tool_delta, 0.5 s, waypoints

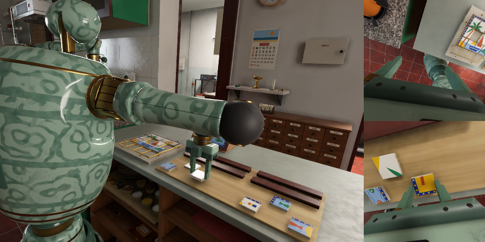R 86 373 680, 0 100 0, 79 0 -62, 51. L -454 118 1090, 0 100 0, 85 0 -53, 110. Base. Camera 413, 1 26 97, 100 -6 0

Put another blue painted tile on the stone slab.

R505397473500500500494 L500500500
